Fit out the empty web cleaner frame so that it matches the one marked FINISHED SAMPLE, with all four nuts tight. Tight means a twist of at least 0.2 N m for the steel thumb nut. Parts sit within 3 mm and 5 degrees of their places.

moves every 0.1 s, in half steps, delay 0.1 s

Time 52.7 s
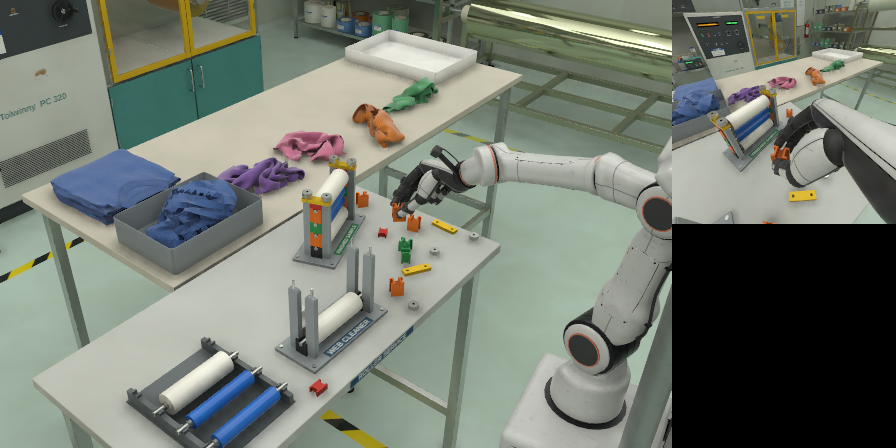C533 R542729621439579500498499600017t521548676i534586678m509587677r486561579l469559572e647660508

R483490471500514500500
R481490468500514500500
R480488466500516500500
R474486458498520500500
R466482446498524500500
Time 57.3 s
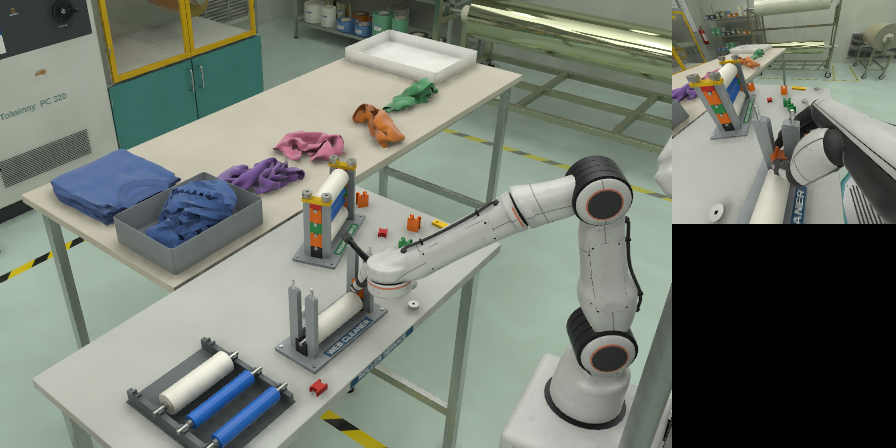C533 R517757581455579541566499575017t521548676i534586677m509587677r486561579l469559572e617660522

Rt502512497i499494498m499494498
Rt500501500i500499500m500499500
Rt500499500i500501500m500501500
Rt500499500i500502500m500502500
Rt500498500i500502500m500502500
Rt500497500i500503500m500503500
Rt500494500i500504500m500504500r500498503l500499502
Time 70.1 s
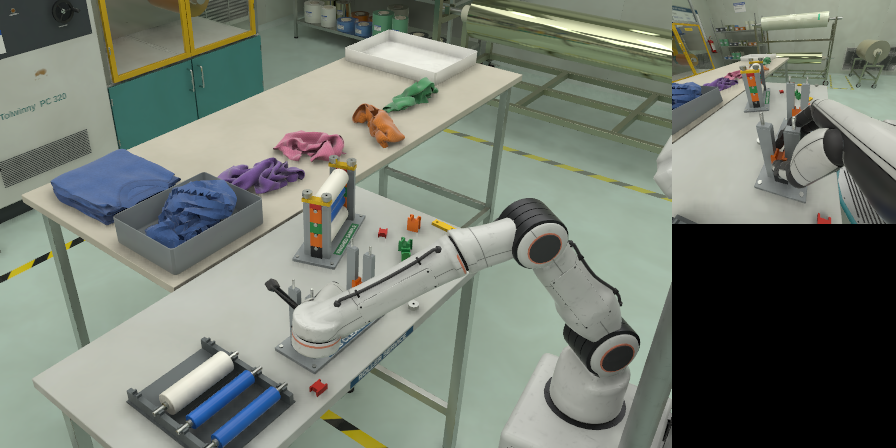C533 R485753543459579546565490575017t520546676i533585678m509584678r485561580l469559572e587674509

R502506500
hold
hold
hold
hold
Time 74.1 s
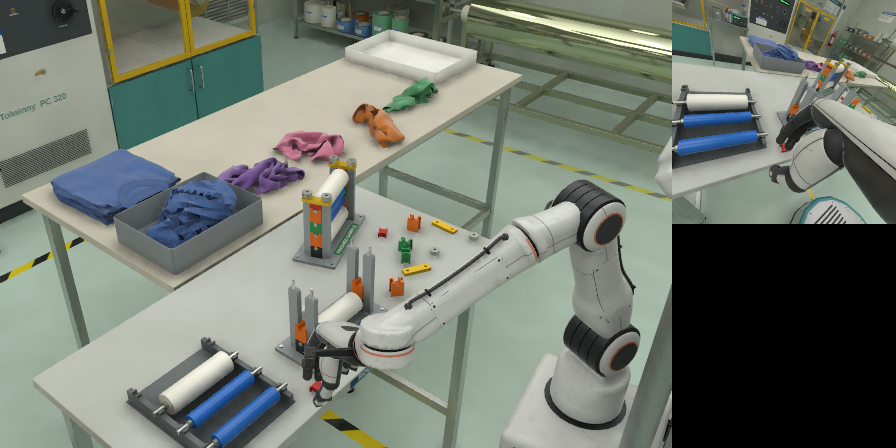C533 R490752494474597500476494597041t521536677i533598678m509598678r486557594l470555584e608664507

R402502487505442479500
R402504497506448483500
R410502504507456487500
R426502508506464491500
R449500507505476497500
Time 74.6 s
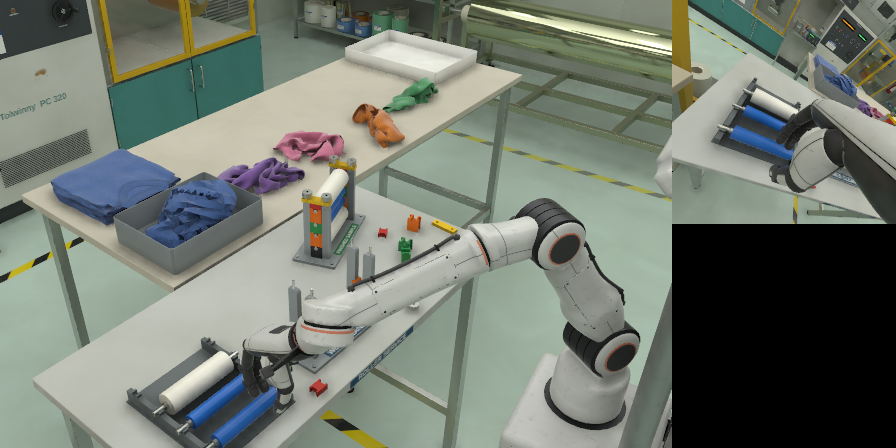C533 R467753489497600499432499573041t521536677i533598678m509598678r486557594l470555584e591673504

R469498507502488500500
R486498505500496502500
R497498505500498502500
R501498502
hold
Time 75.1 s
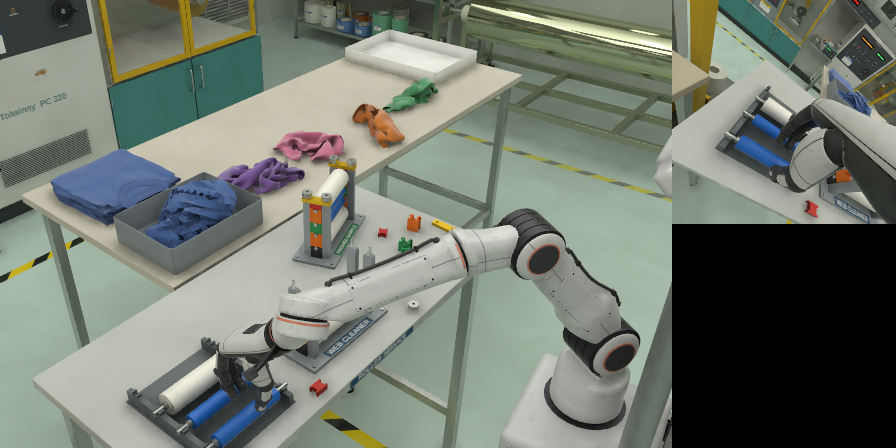C533 R459754491500600501423500564041t521536677i533598678m509598678r486557594l470555584e585676504

R498504500
R492520498
R488536497500500502500
R492546498
R498542500t500506500i500496500m500495500
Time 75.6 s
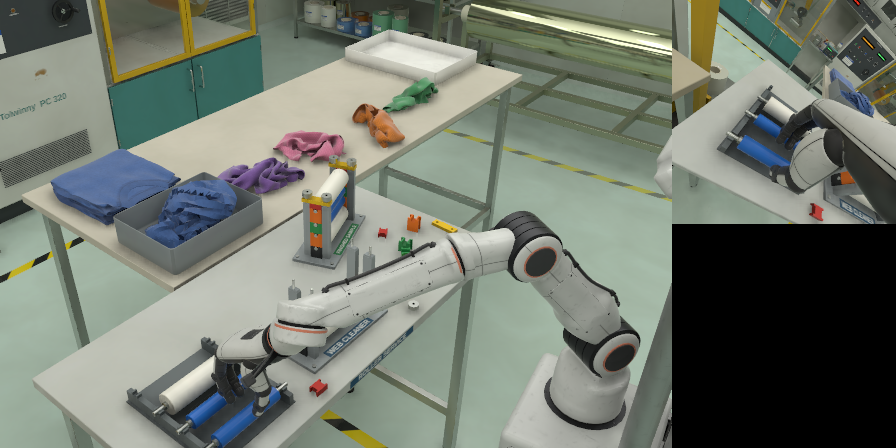C533 R457758490500600501423499564041t521536677i533598678m509598678r486557594l470555584e583678504

R502536500
R502522500t500506500i500496500m500495500
Rt500505500i500496500m500495500
Rt500500499i500496500m500495500
Ri500496500m500500499
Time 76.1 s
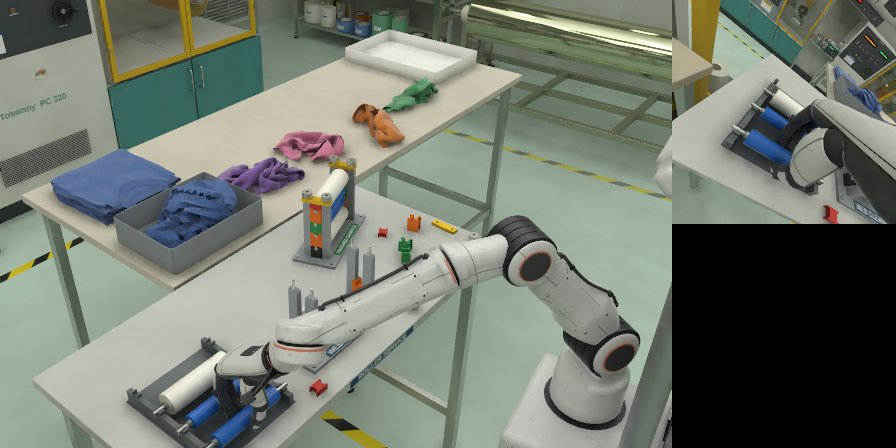C533 R457766490499600500423499564030t521541677i533593678m509592678r486557594l470555584e582679503

Rt500506499i500499500m500497499
Rt501517496i499495498m500493497r500501497l500501498
Rt502527493i499491497m499488496r500500496l501500496
Rt503529491i498487496m499486494r500500496l501501496
Rr500500496l501501496
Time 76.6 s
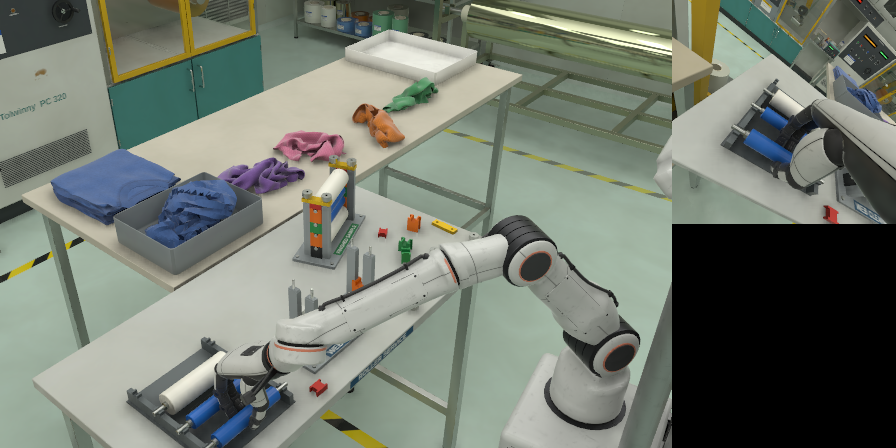C533 R457766490499600500423499564027t521543676i533591678m509591678r486557591l470556582e582679503

R502486500r500500496l501501496
R503462503r500500496
R508428510r500501496l500501497
R518398527r500501496l500501497
R528384544
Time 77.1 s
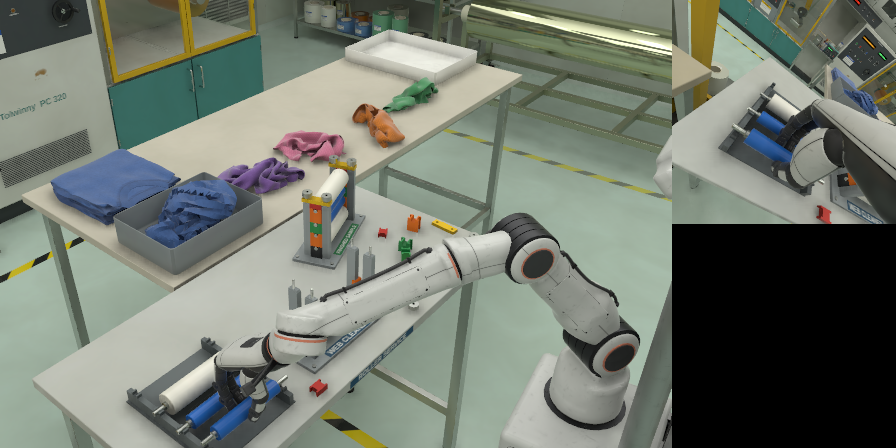C533 R457759491499600501423499564026t521544677i533591678m509591678r486557585l470557576e584678504

R536380559r499501497l500501497
R541386564
R543384567r499502498
R546396572
R554414586
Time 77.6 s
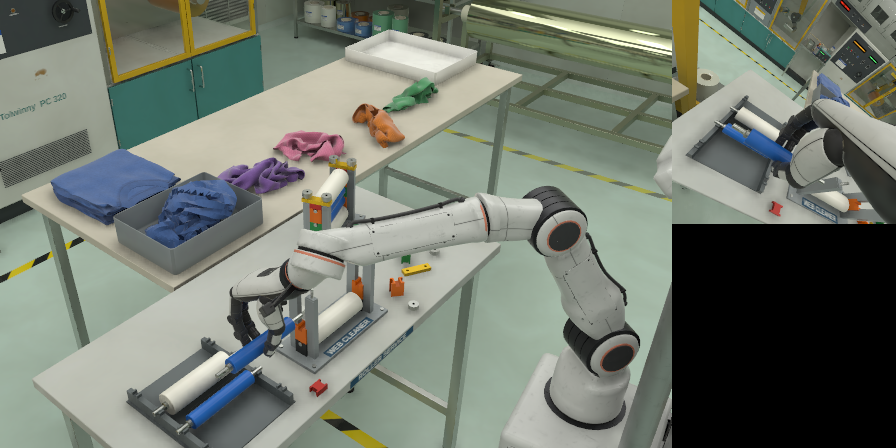C533 R466729505498600500423499564026t521544677i533591678m509591678r486559581l469559573e596668512

R563438601r500502498l500501500
R567462610500500500500
R570482615
R571494617500500500500
R571500615
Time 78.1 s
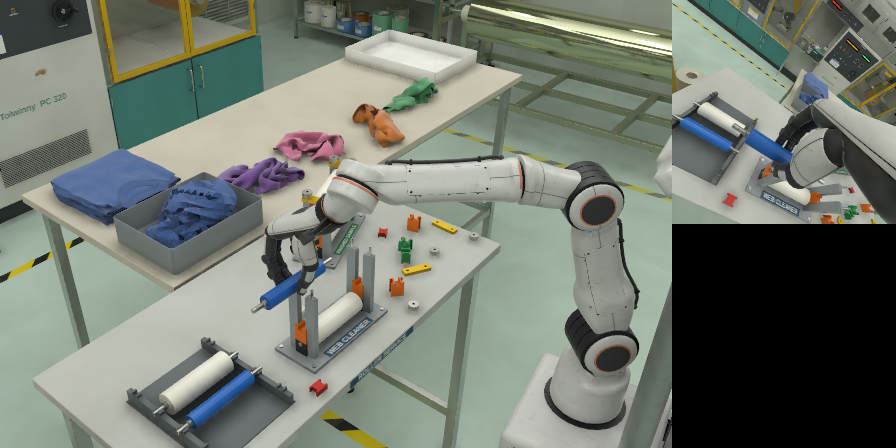C533 R482715532498600500423499564026t521544677i533591678m509591678r486561579l469560572e615661520

R572506614500500500500
R561522598
R546546572
R527556540
R512548518502500499500
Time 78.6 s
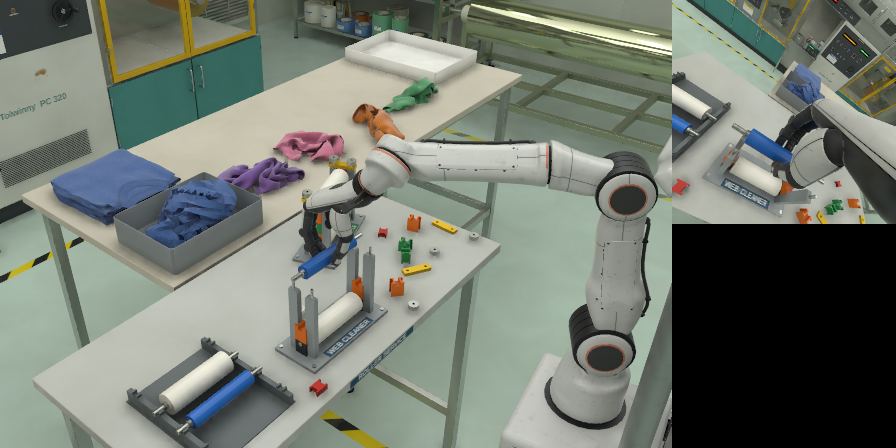C533 R498721559497600498423499563026t521544677i533591678m509591678r486561579l469560572e629658523

R505528503
R502512499
hold
hold
R502500500500498500500
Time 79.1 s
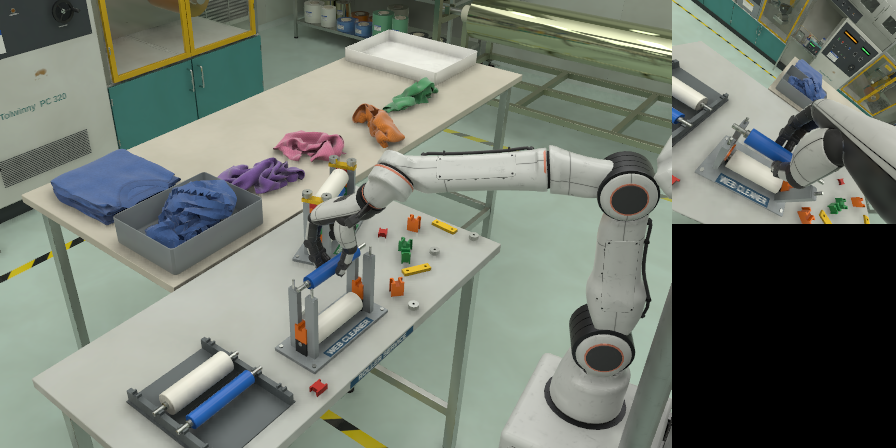C533 R499729562498600499423499563026t521544677i533591678m509591678r486561579l469560572e630658523

R502510500498496501500
R504542501
R504572501
R502584499
R502576499t502527491
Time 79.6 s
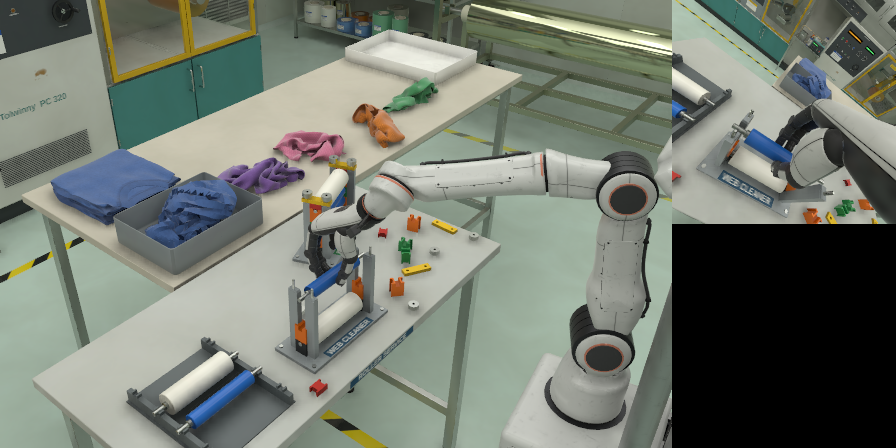C533 R499738562498600498421499562026t521544677i533591678m509591678r486561579l469560572e629659523

R502556500
R504536501
R504520501
R502514500
R502512500
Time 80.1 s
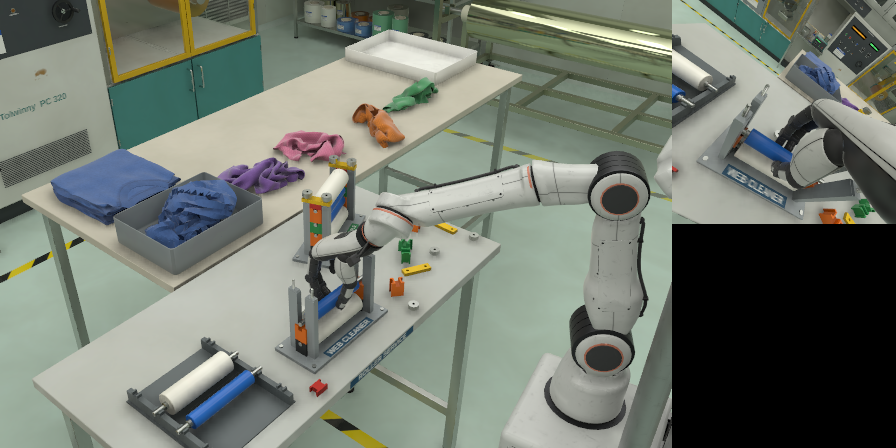C533 R499752561498600498421499562026t521544677i533591678m509591678r486561579l469560572e626659524

R502510500
R502504500
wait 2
R502498500t501520494i499490497m500490496
Rt500507498i500497499m500496499
Rt500499500i500501500m500501500
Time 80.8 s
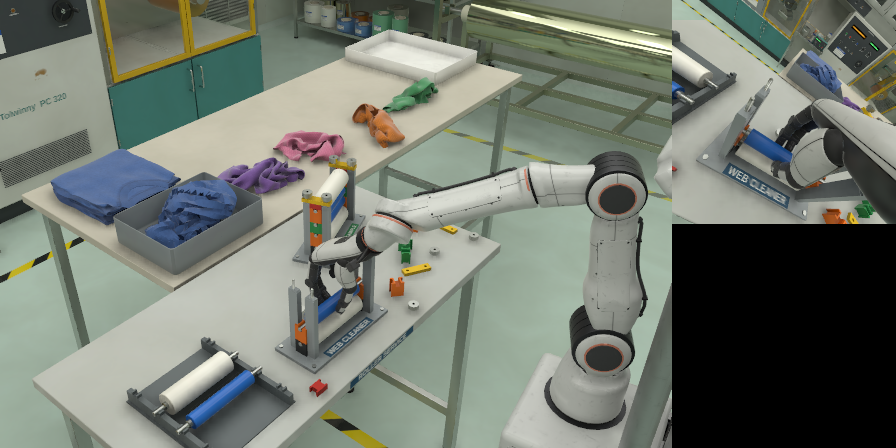C533 R499755562498600498422499562026t521543677i533591678m509591678r486561579l469560572e625659524

Rt500499500i500501500
Rt500499500i500502500m500502500
Rt500498500i500502500m500502500
Rt500494500i500505500m500505500r500499502l500499502
Rl500500504
Ri500502500m500502500r500497508l500498505
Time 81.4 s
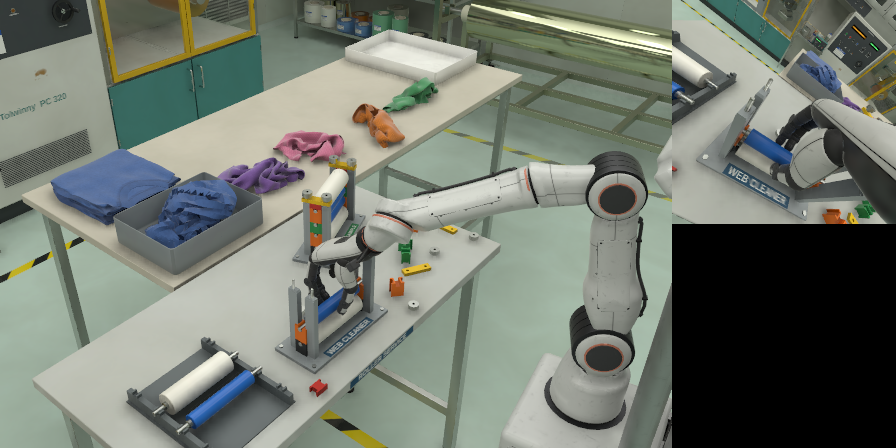C533 R499755562497600498422499562037t521538677i533596678m509596678r486560580l469559573e625659524

Rt500499500r500498505l501497508
Rr500496506
Rr500497505l501500504
Rr500498504l501500503
Rr500500503
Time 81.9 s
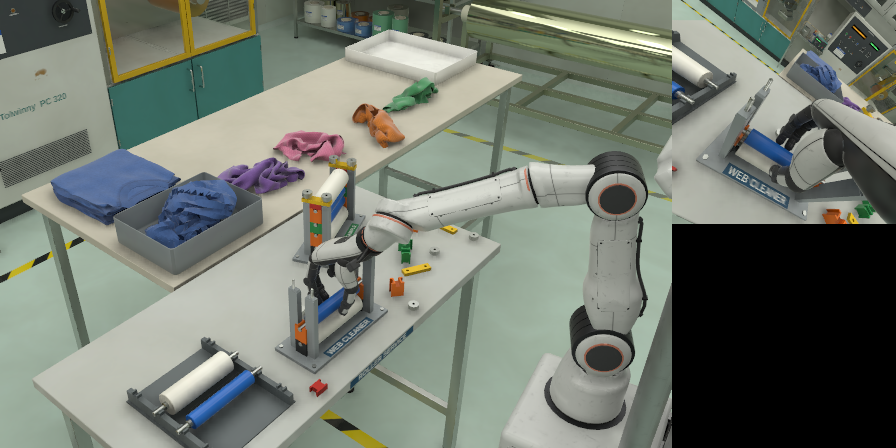C533 R499755562497600498422499562040t521535677i533597678m509597678r486555590l469556582e625659524

Rr500501502
R502494500t500502500i500498500m500498500r500502503l500499501
R502474500t500504499i500499500r500502501
R502446500t500502500i500499500r500501501
R502412500i500499500
R504386501l501500500
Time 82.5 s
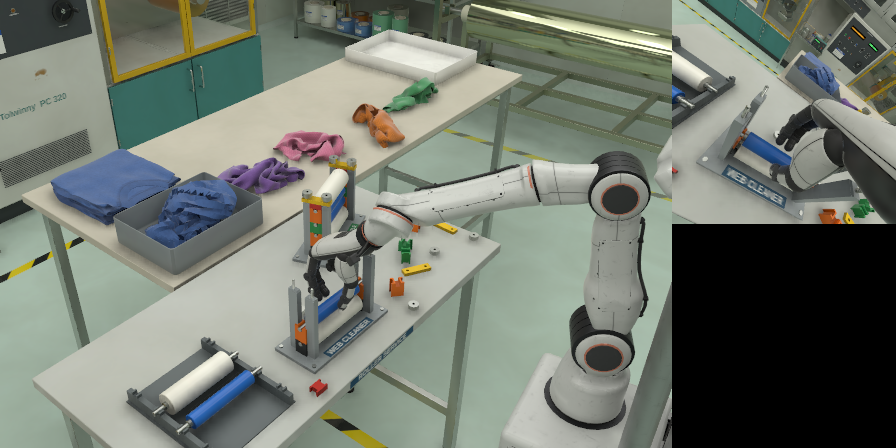C533 R499749562497600498422499562036t521538676i533596678m509595678r486557593l469555584e627659524

R510374509500498500500
R517382523498496501500
R534418552493488504500
R552454579488482505500
R559476592488480507500
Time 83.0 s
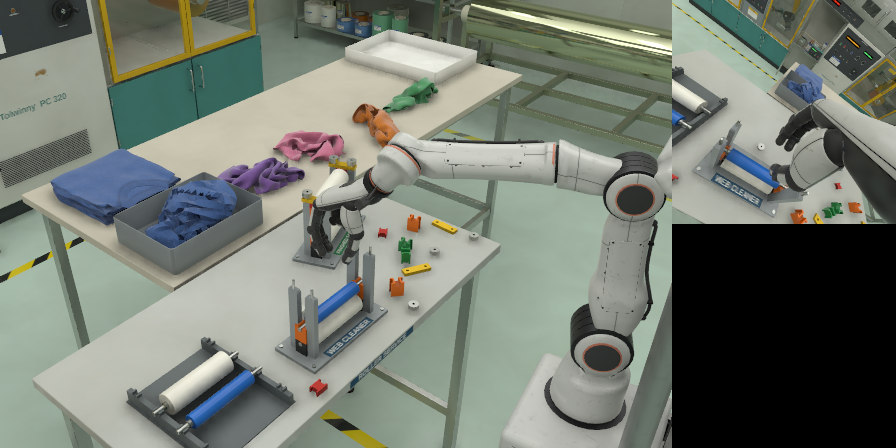C533 R503721567495600496419498559036t521538677i533595678m509595678r486557593l470555584e634658522

R558484589488482507500
R560500590488482505500
R559520592488480505500
R559544592488480505500
R560564594488480505500
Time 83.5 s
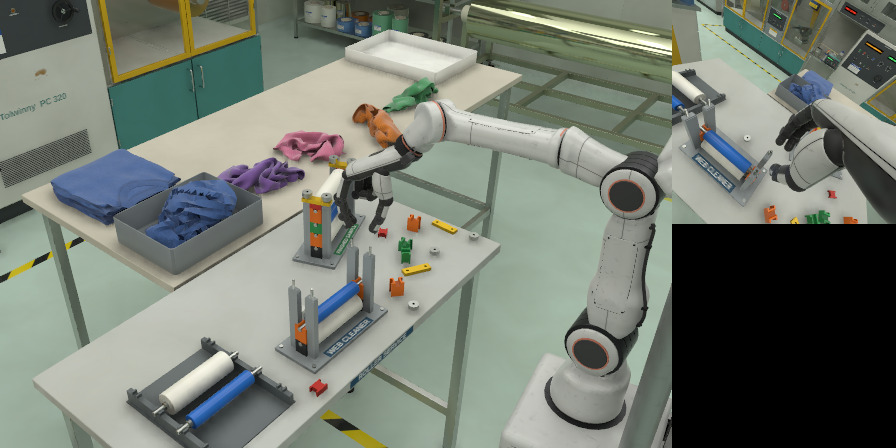C533 R518719590491598484409499542036t521538677i533595678m509595678r486557593l470555585e634658524

R561574592486480505500
R559578592487480503500
R559578594487480503500
R559578592487480503500
R560576590487480501500
